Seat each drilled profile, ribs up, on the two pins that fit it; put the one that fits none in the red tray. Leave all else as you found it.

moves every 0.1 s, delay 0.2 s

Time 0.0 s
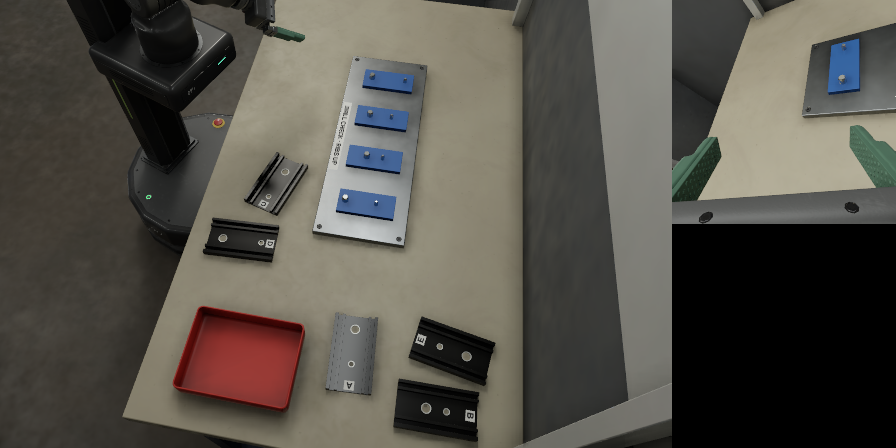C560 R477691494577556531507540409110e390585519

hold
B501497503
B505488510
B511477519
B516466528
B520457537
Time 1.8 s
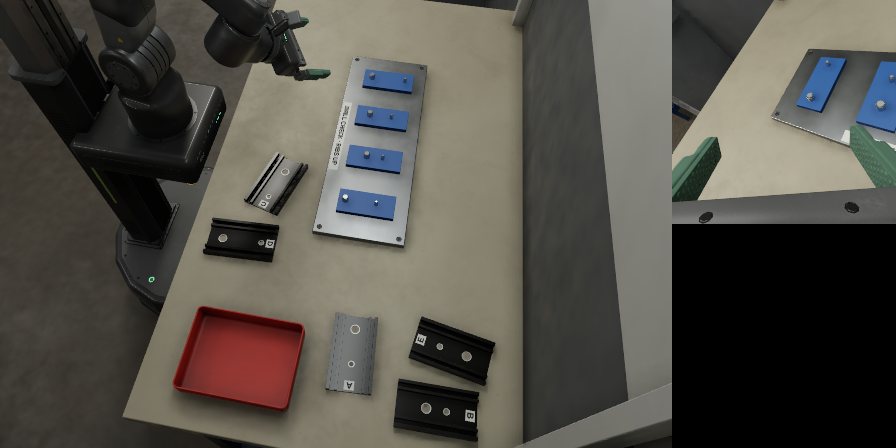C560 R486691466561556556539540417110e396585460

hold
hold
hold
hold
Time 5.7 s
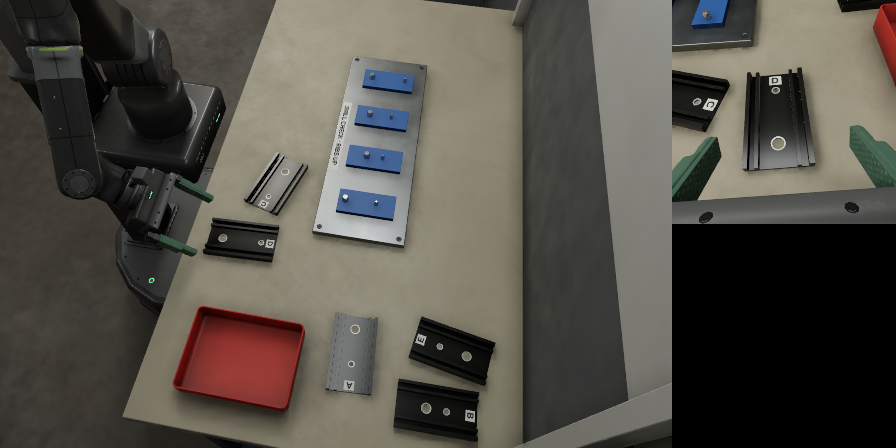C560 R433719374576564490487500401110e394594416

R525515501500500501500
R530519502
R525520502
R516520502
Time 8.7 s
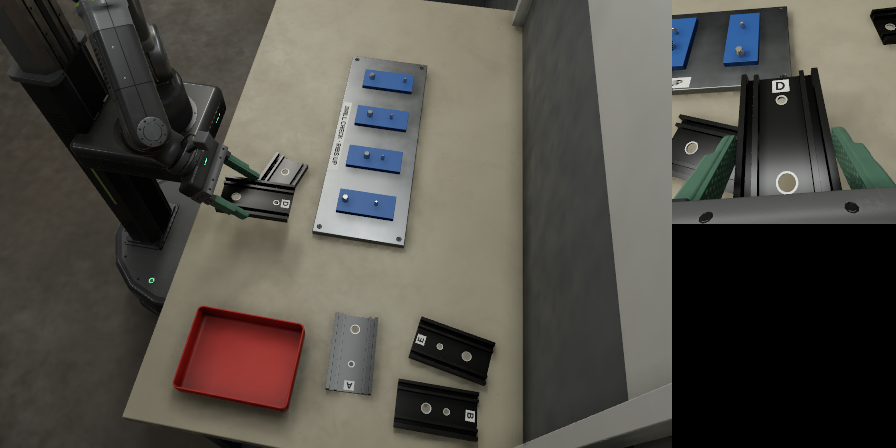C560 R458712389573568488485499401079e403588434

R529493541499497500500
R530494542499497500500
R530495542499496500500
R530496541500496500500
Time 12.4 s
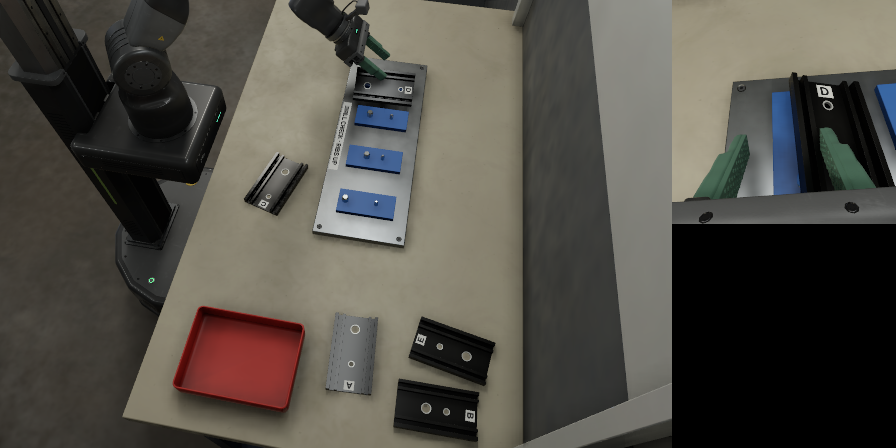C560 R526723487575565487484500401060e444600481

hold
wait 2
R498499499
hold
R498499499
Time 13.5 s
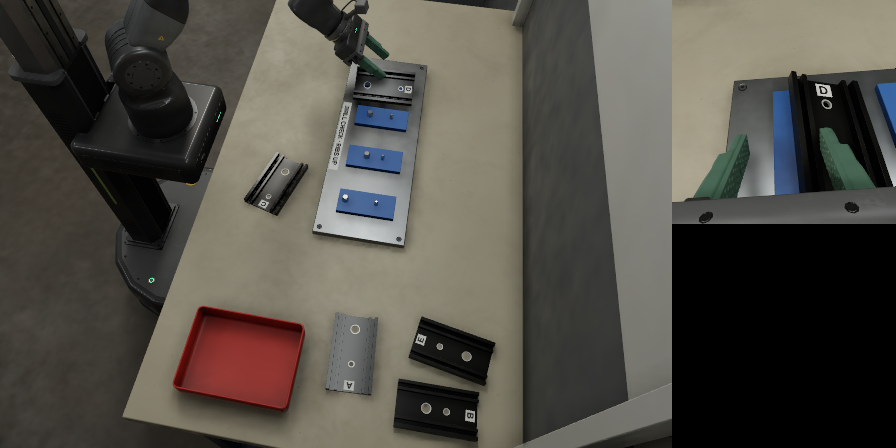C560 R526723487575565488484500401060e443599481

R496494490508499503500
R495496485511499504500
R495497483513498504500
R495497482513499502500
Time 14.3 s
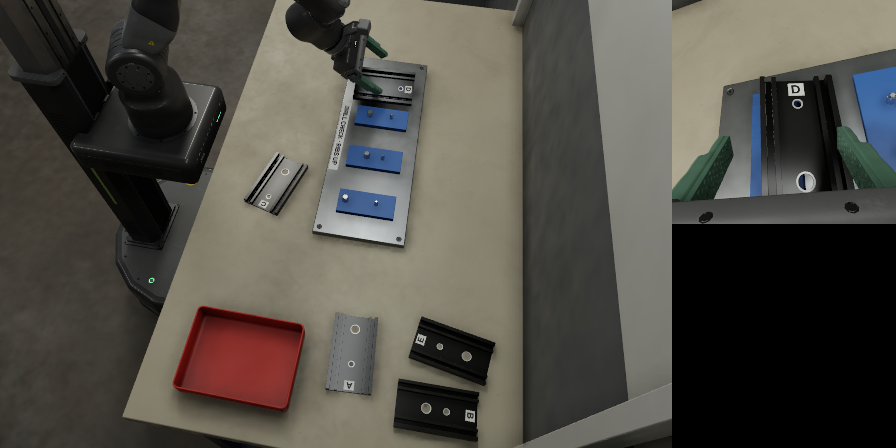C560 R523720477571570508486526404089e439595464

R499498492503501497500
hold
hold
hold
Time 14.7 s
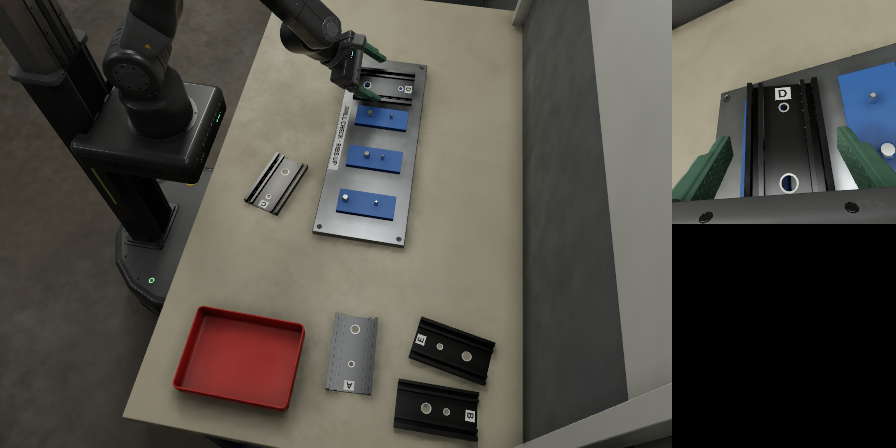C560 R523720473573567514487534407089e440595458

hold
R501502502
R502504503500501499500
R502506503
R501507502
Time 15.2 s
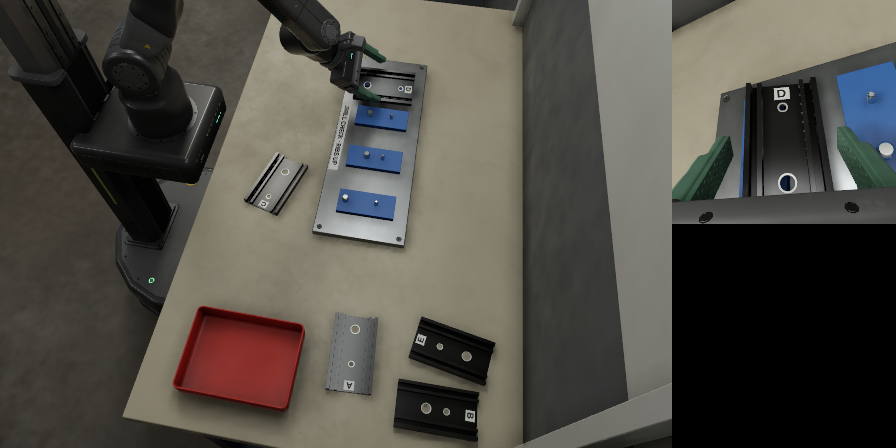C560 R523720473573566514486535407089e440596458

R501506502
R500506502
R499505502
R499504502
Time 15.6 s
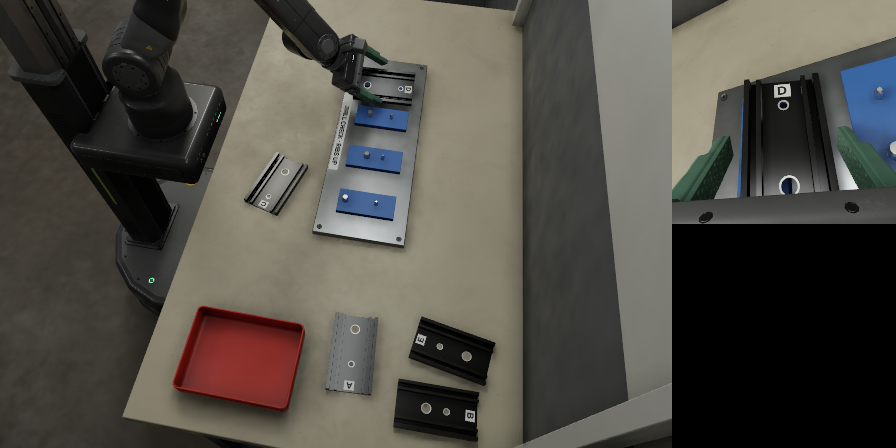C560 R524723475574566513486535407089e445598457

hold
hold
hold
R499499500500500500471
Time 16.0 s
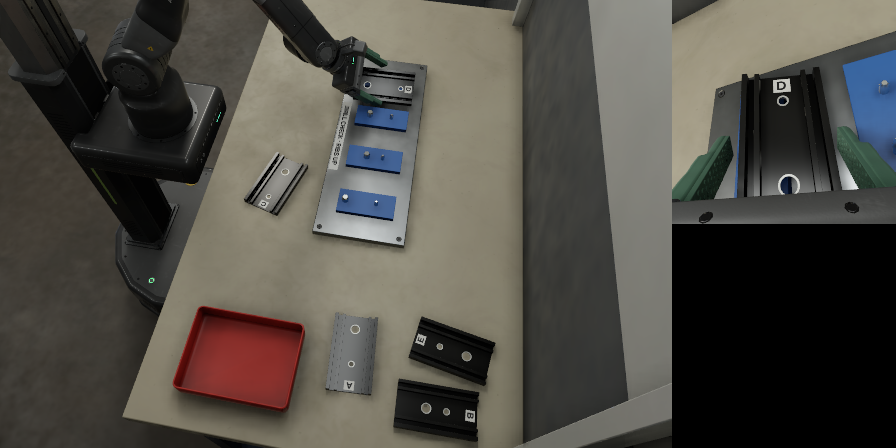C560 R524725475574566513486535407089e447599457

hold
hold
hold
hold
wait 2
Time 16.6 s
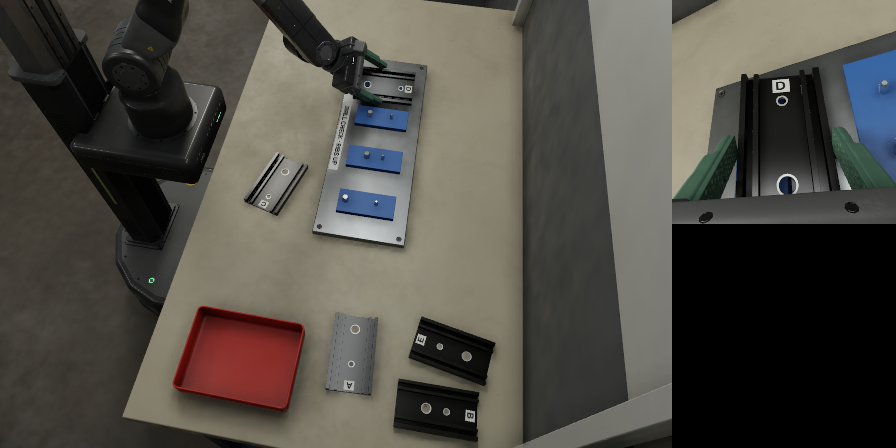C560 R524725475574566513486535407079e447599457

hold
R499496500
R499491500499500500500
R499485502496499502500
R499483504491499504500
R502485507488500503500
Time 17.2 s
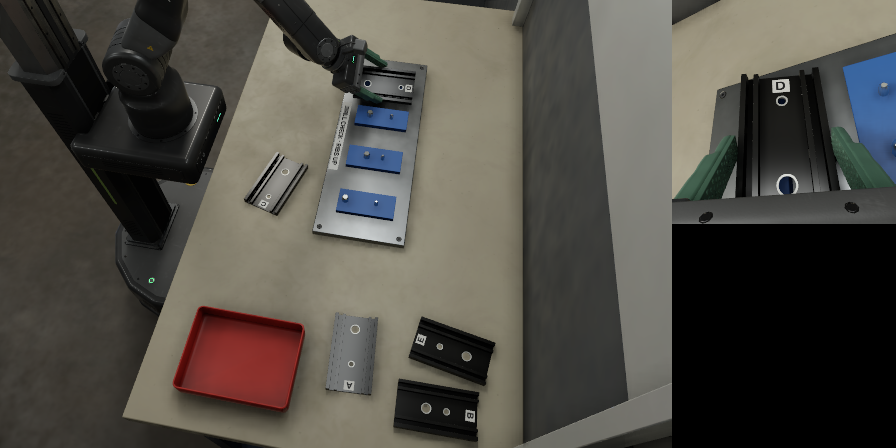C560 R524724475574566513486534407079e445598457

R504491511488500503500
R504496512489500502500
R504498511490501500500
R504500509491501499500
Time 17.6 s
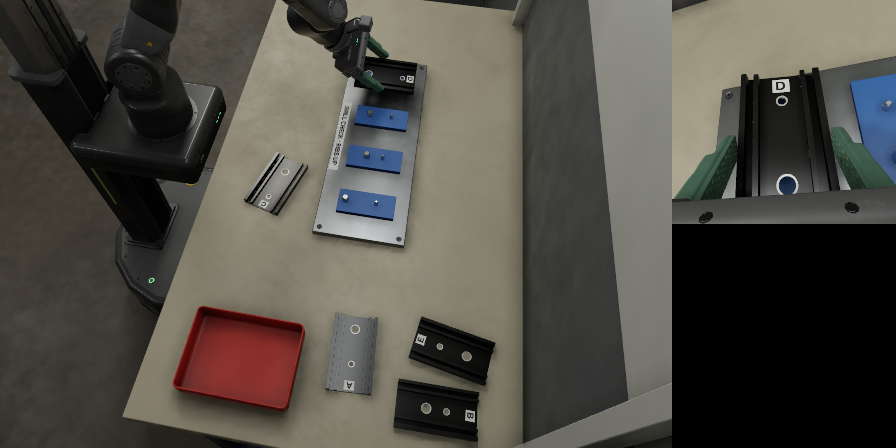C560 R525718478570571503485518403079e438595464

R502501507493501499500
R501502505494501500500
R500504502495501500500
R500505501497501499500
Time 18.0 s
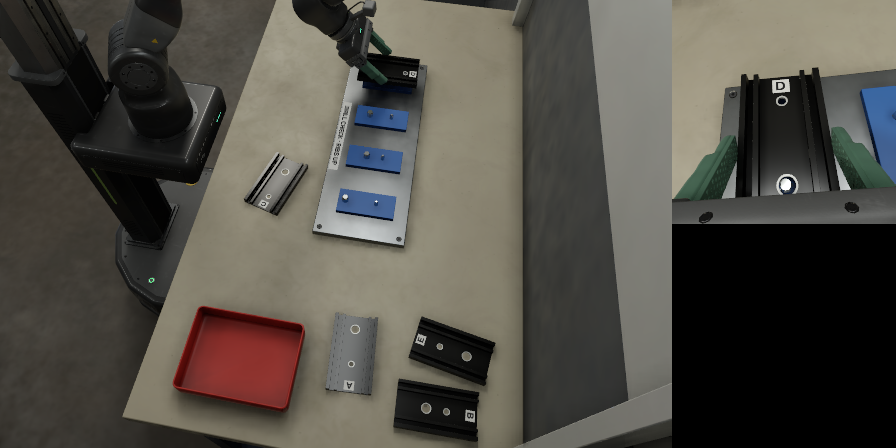C560 R526719483570571493484505401079e439596471

R499504500
R499502500
hold
hold
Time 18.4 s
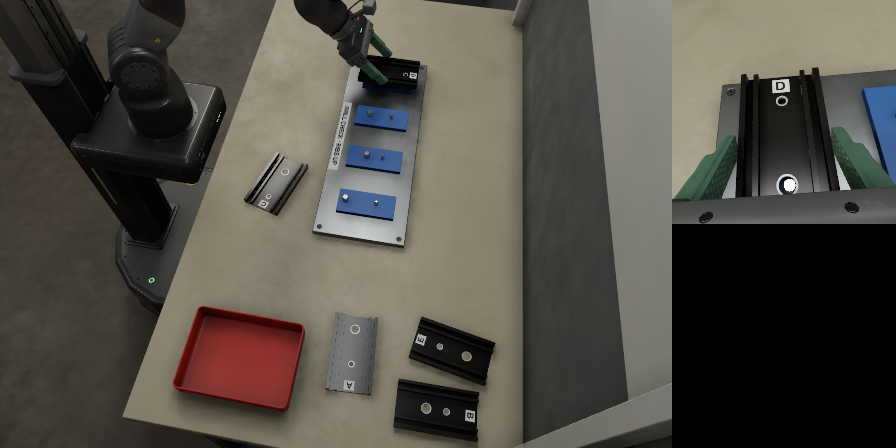C560 R527721484570570488483500401079e442597474

hold
R499499498
R499500497
R499502498
R499503499
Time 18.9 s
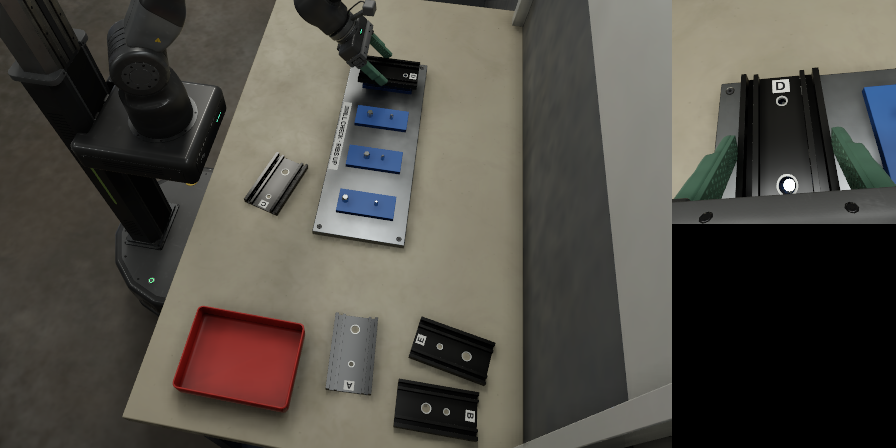C560 R527721483570570488483500401079e442598475

R499505500
R499507500
R499507500
R499506499
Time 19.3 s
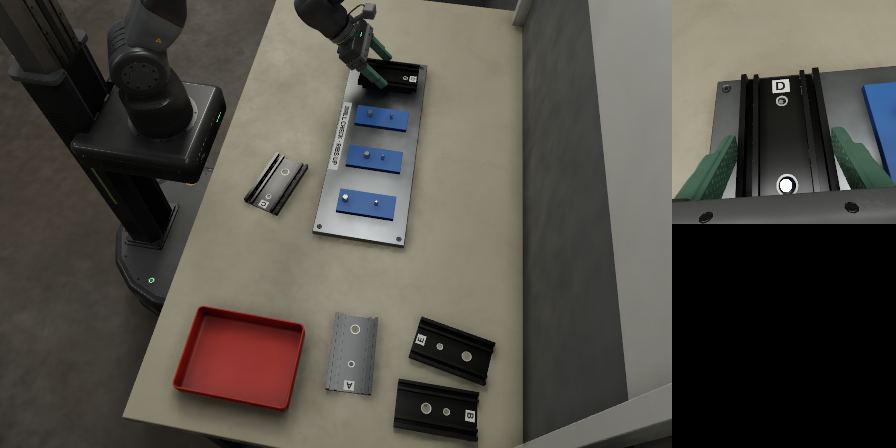C560 R527723483570570488483501401079e444599475

R499503500
hold
hold
R499501499500500501519
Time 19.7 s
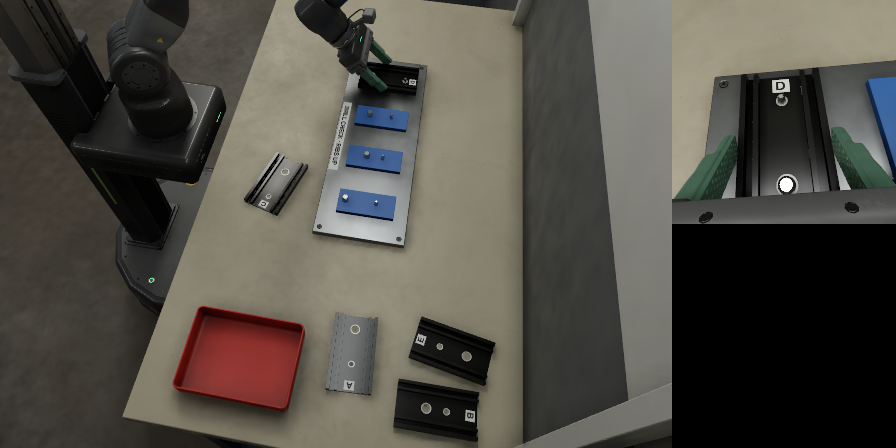C560 R527726483571570488483501401079e446600477

hold
hold
hold
hold
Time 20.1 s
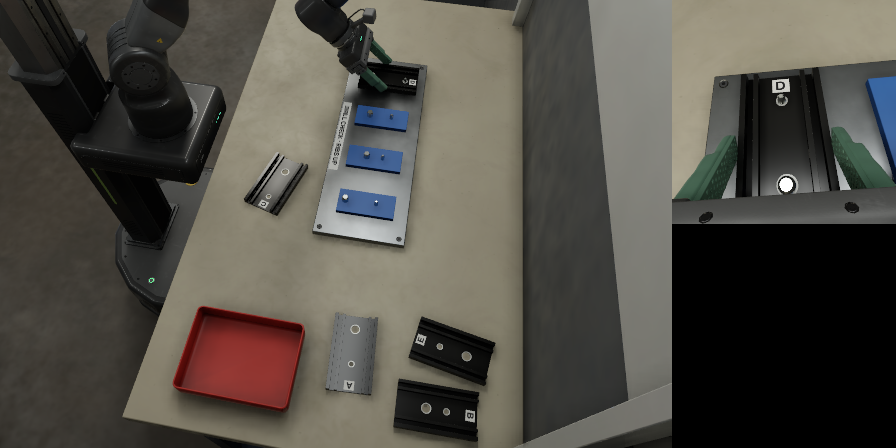C560 R527726483570570488483501401085e446600476

hold
R499499500
hold
hold
R499493500
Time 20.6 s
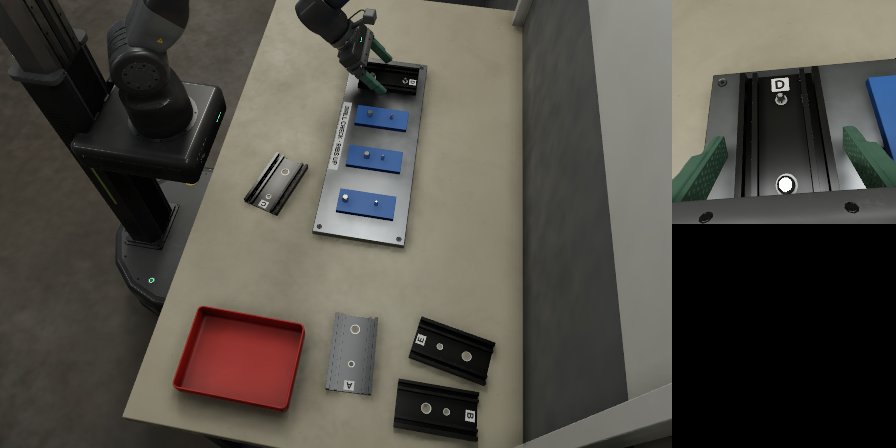C560 R527726483570571488483500401098e446600476

R499485498
R497477487500503499500
R496473474500507499500
R494479459500511499500
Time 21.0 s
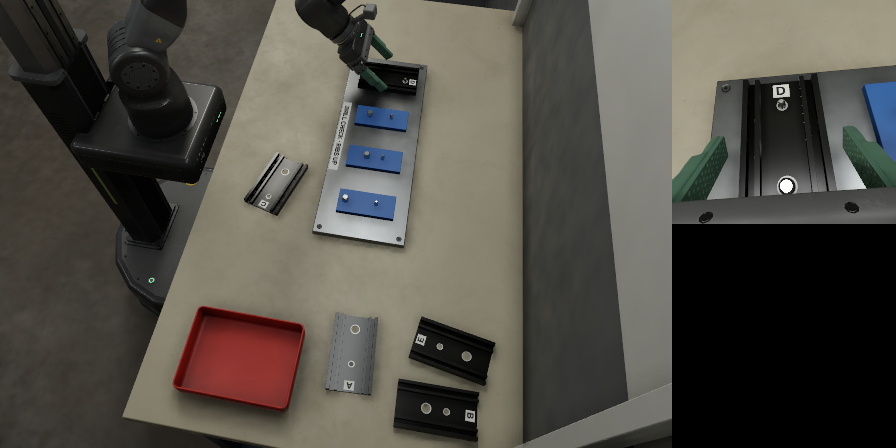C560 R527722482570570488482500402098e444598475

R493489447500514499500
R492495443499516500500
R492498442499517500500
R492499442499517499500
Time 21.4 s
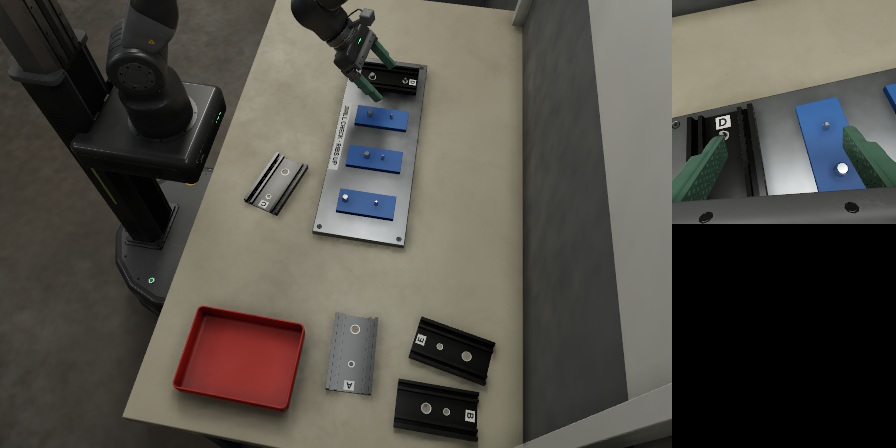C560 R525715463568569475465501406098e436594467

R492499442499516499512
R492499442499516499500
R492499442499517499500
R491499443499517499500
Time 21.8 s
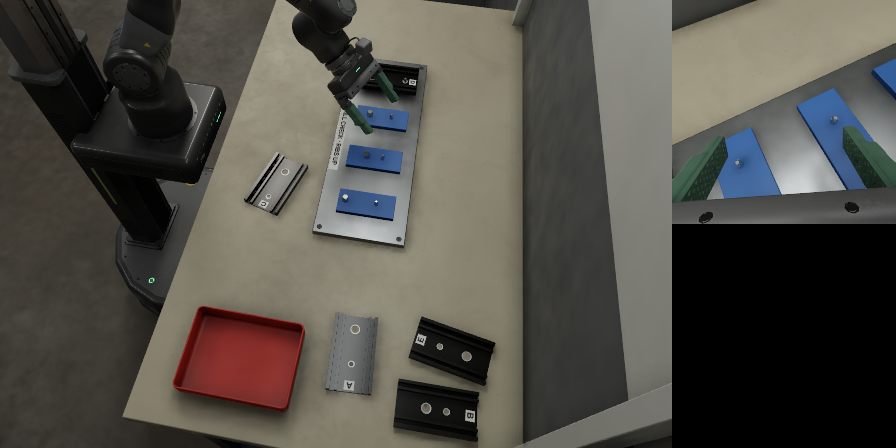C560 R522714437560569459443500418098e436594460

R491499443499517499500
R491499443499517499500
R491500443499516500500
R490500443499516500500
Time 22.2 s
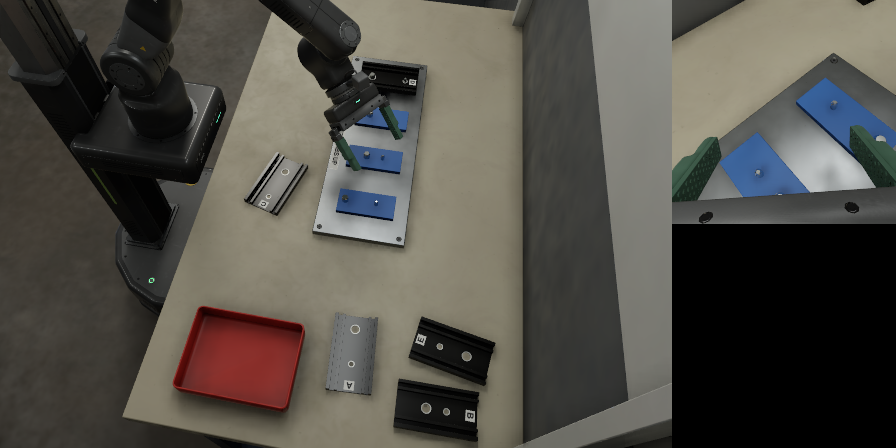C560 R519714412548568444424501435110e439595452

R490500444499516499500
R490500445498516499500
R491501445498517500500
R491502445499517500500
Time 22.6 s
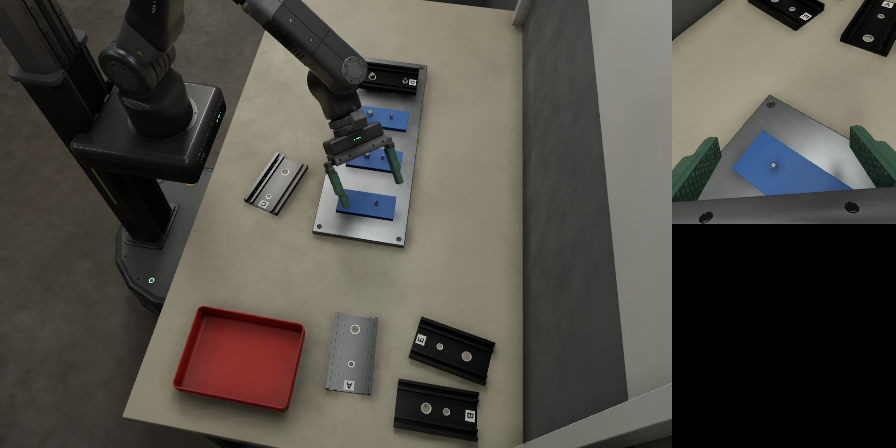C560 R515715387534567434411501455110e442598442

R490502445499516500500
R489502445499516500500
R490502446498516499500
R490502447498516499500
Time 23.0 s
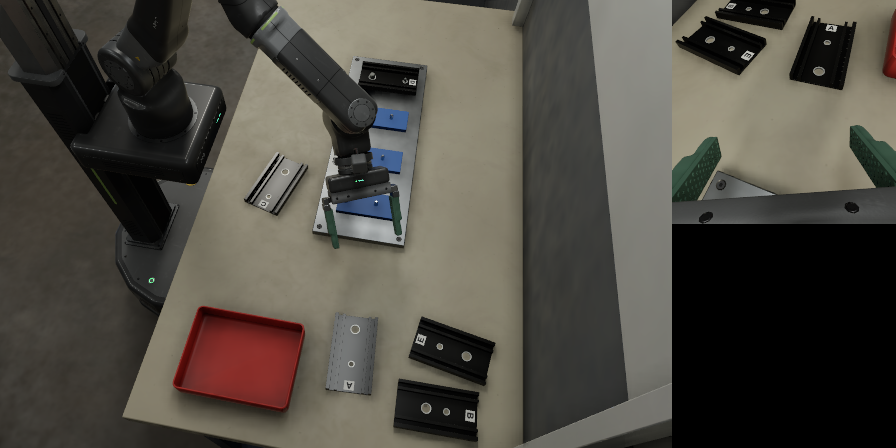C560 R512716362516566427402500479110e446604431

R491503449499515500500
R492503456499513500500
R493502466499511500500
R495500478499507500500
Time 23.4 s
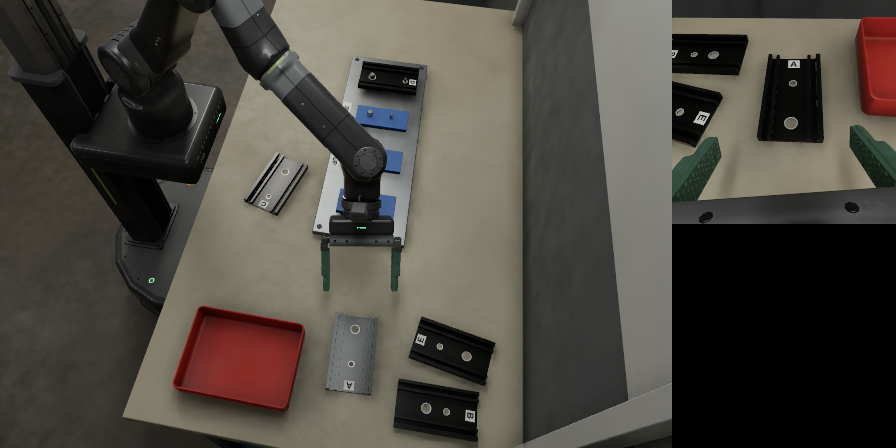C560 R508718338498565424400500502110e450612418

R497499487499504500500
R498499494
R499499499
hold
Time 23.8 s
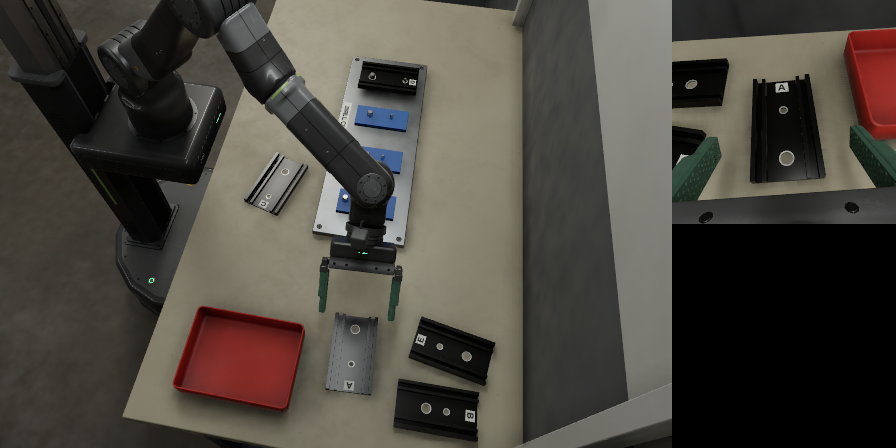C560 R507718329491564424401500512110e452617412

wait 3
R500499502
R500498502
hold
hold
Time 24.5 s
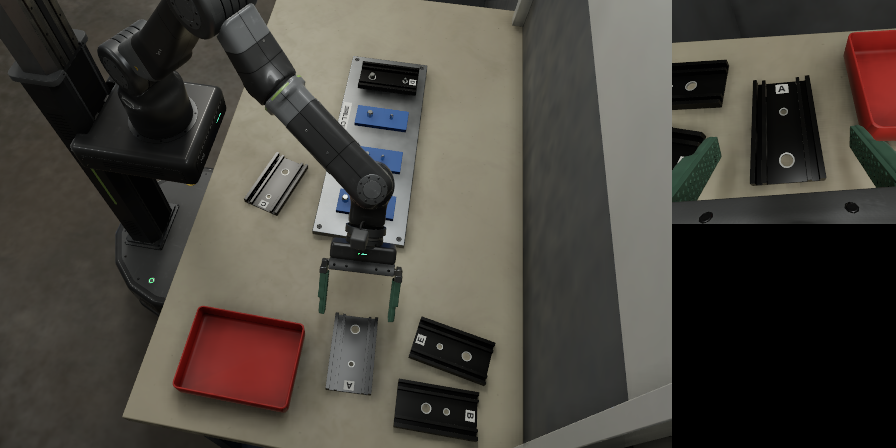C560 R507718329491564424401500512110e453617411

hold
R499504496
R498510491
R497516485
R497520482
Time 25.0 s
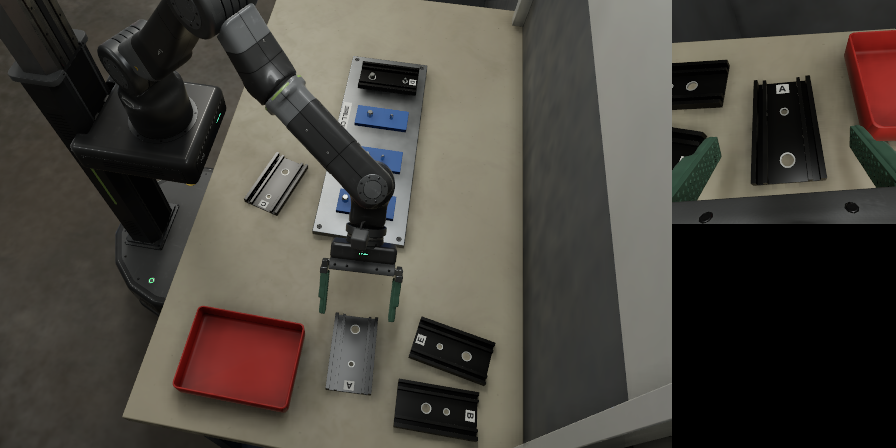C560 R507719328491564424401500512110e453618411

R497521486
R498518492
R499513497
R499509500
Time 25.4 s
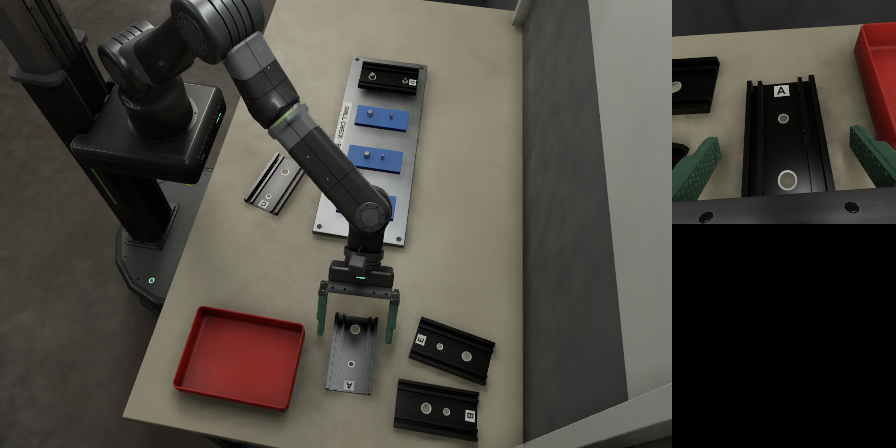C560 R506728321491564424401500512110e455624405

R499504502
hold
R499499501
hold
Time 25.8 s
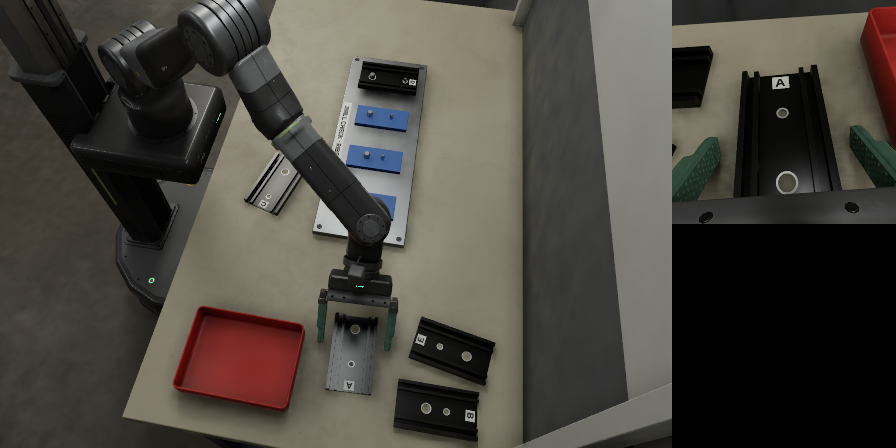C560 R506732320491564424401500512110e457627403

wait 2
R500499501500500500460
R500499501500500500460
R499499501500500500460
hold
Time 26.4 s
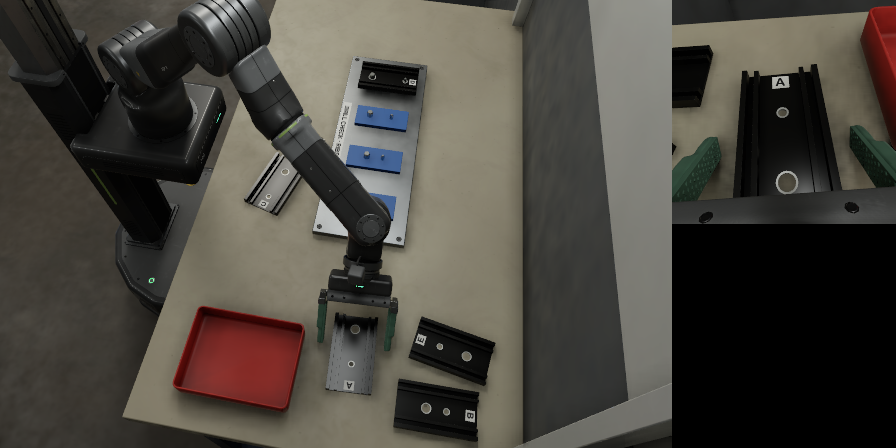C560 R506733320491564424401500512110e457627403

R499498501500500500469
hold
hold
hold
hold
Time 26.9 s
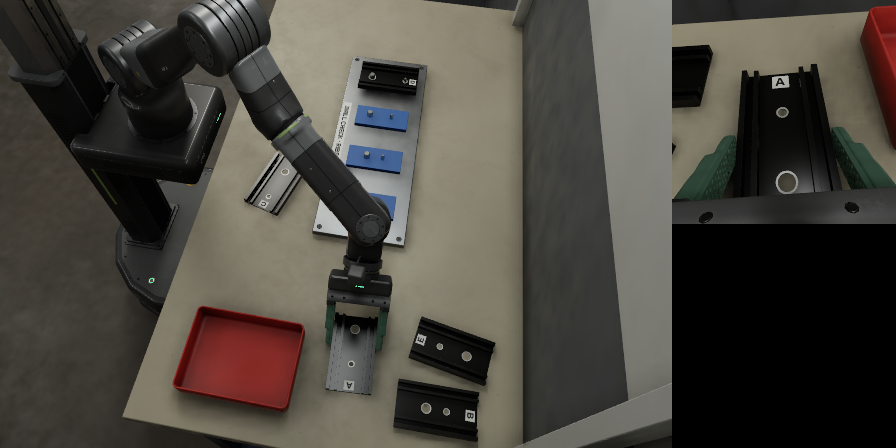C560 R506732320491565424401500512079e457627403

hold
R499491501
R499483502
R499472505499498500500
R500465509499495501500
R502464520499488502500
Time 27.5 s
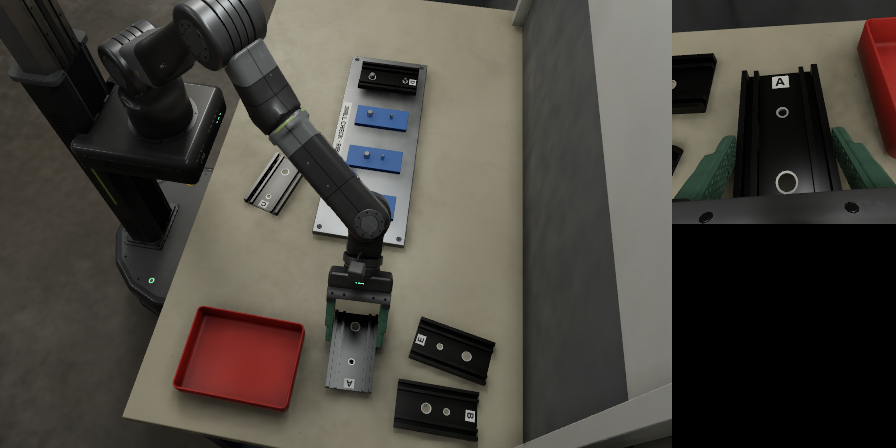C560 R506728320491565424401500512079e455625404

R503470531498481503500
R503478537497477503500
R503487540498476502500
R503494541499476501500
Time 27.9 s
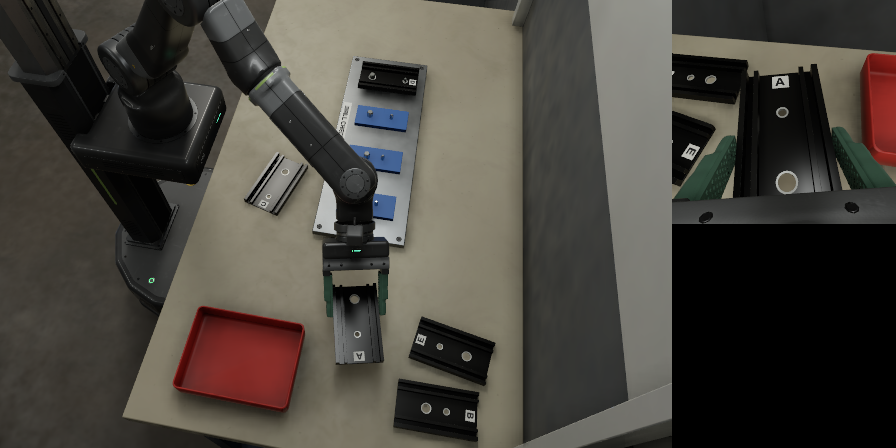C560 R507714330506562422401497490079e448613413

R503496541499476501500
R504497542499475501500
R503498543500475501500
R502499544501475501500
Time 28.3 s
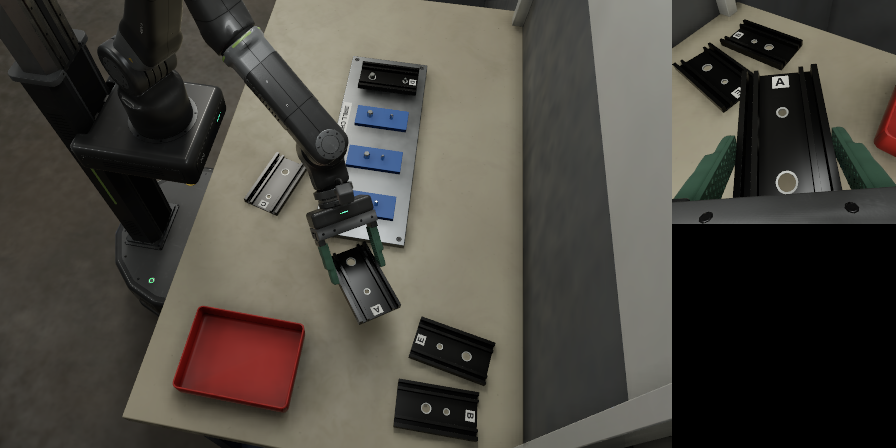C560 R508712348533561428411494454079e440603423

R502500543501476500500
R502502537501480500500
R501503531502484501500e490497502
R501501526501486500500e492497500
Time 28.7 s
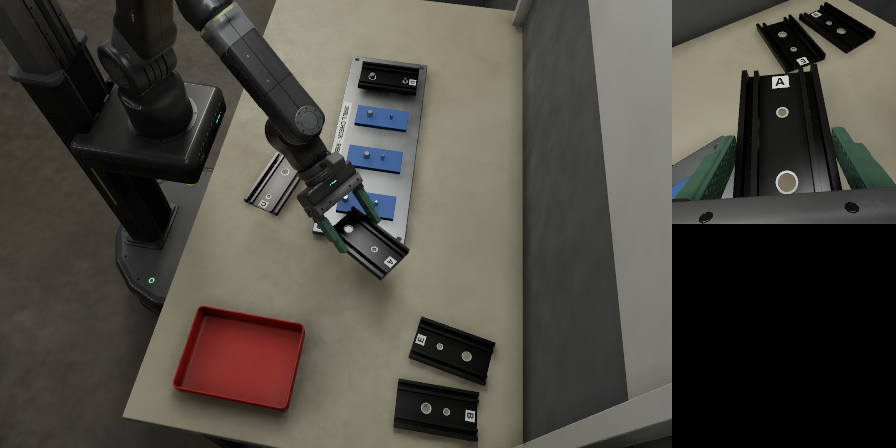C560 R509712367556562446434494425079e433597429

R501501529501483499500
R501505539502479500500
R500507541503478500500
R500510537503480500500
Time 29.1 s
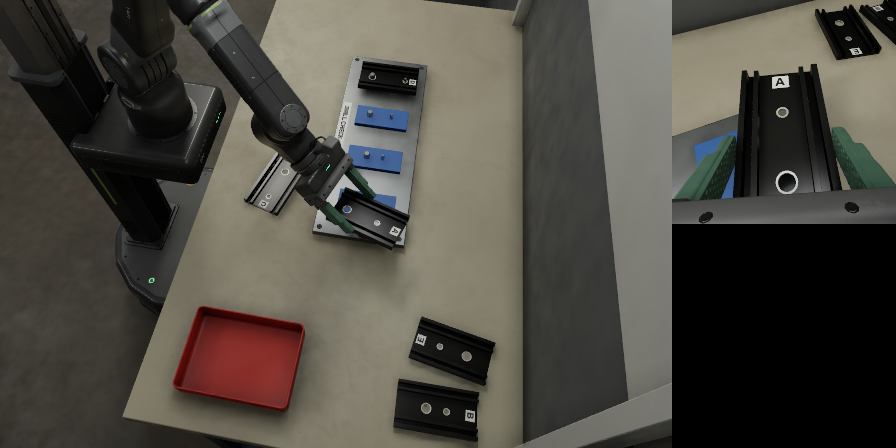C560 R510713380568564463456495410079e430596431

R500512527503485500500
R500514515502491499500
R499513506
R500509502
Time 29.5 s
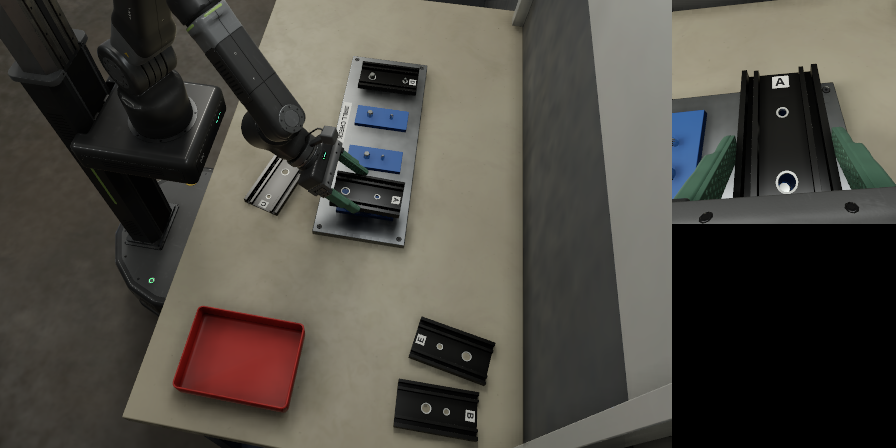C560 R510718394575565485481499402079e431596430

R500504501
R499501500
hold
hold
